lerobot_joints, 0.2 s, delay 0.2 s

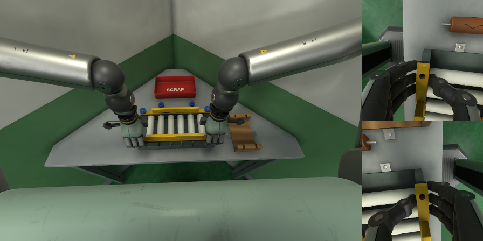R joints 107 32 -116 131 -67 6 5, 357 -136 105, -10 0 -99, -99 -1 10, 13, tips 0 -16 144, 23 14 146, 0 14 147, -23 14 146. L joints 107 37 -117 132 -69 5 1, 356 161 105, -11 0 -99, 99 -1 -11, 13, tips 0 15 144, 23 -15 146, 0 -15 146, -23 -14 146. Torso joints 779. Base. Head -2 59. Camera 123 -2 640, 51 -2 -86, -3 -100 0
{"right_j1.pos": 107.1, "right_j2.pos": 32.4, "right_j3.pos": -116.3, "right_j4.pos": 130.8, "right_j5.pos": -67.4, "right_j6.pos": 5.9, "right_j7.pos": 4.8, "right_grip.pos": 10, "right_thumb_x.pos": 0.0, "right_thumb_y.pos": -16.1, "right_thumb_z.pos": 144.3, "right_index_x.pos": 23.0, "right_index_y.pos": 14.3, "right_index_z.pos": 146.4, "right_middle_x.pos": 0.0, "right_middle_y.pos": 14.3, "right_middle_z.pos": 146.5, "right_ring_x.pos": -23.0, "right_ring_y.pos": 14.5, "right_ring_z.pos": 145.8, "left_j1.pos": 107.2, "left_j2.pos": 37.1, "left_j3.pos": -116.9, "left_j4.pos": 132.2, "left_j5.pos": -68.8, "left_j6.pos": 5.4, "left_j7.pos": 1.5, "left_grip.pos": 10, "left_thumb_x.pos": 0.0, "left_thumb_y.pos": 15.4, "left_thumb_z.pos": 144.0, "left_index_x.pos": 23.0, "left_index_y.pos": -15.0, "left_index_z.pos": 146.1, "left_middle_x.pos": 0.0, "left_middle_y.pos": -14.8, "left_middle_z.pos": 145.9, "left_ring_x.pos": -23.0, "left_ring_y.pos": -14.4, "left_ring_z.pos": 146.1, "t1.pos": 778.7, "forward.pos": 0.0, "left.pos": 0.0, "turn_left.pos": 0.0, "pan.pos": -2.0, "tilt.pos": 58.8}

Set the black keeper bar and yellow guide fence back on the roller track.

{"right_j1.pos": 106.3, "right_j2.pos": 32.3, "right_j3.pos": -116.7, "right_j4.pos": 130.4, "right_j5.pos": -67.1, "right_j6.pos": 5.0, "right_j7.pos": 4.3, "right_grip.pos": 0, "right_thumb_x.pos": 0.0, "right_thumb_y.pos": -1.5, "right_thumb_z.pos": 138.2, "right_index_x.pos": 23.0, "right_index_y.pos": 5.6, "right_index_z.pos": 143.3, "right_middle_x.pos": 0.0, "right_middle_y.pos": 6.3, "right_middle_z.pos": 143.5, "right_ring_x.pos": -23.0, "right_ring_y.pos": 7.0, "right_ring_z.pos": 143.2, "left_j1.pos": 106.3, "left_j2.pos": 36.9, "left_j3.pos": -117.3, "left_j4.pos": 131.6, "left_j5.pos": -68.5, "left_j6.pos": 4.5, "left_j7.pos": 0.9, "left_grip.pos": 0, "left_thumb_x.pos": 0.0, "left_thumb_y.pos": -1.6, "left_thumb_z.pos": 136.1, "left_index_x.pos": 23.0, "left_index_y.pos": -3.5, "left_index_z.pos": 142.0, "left_middle_x.pos": 0.0, "left_middle_y.pos": -5.8, "left_middle_z.pos": 142.8, "left_ring_x.pos": -23.0, "left_ring_y.pos": -4.4, "left_ring_z.pos": 142.1, "t1.pos": 778.8, "forward.pos": 0.0, "left.pos": 0.2, "turn_left.pos": 0.0, "pan.pos": -2.1, "tilt.pos": 58.8}
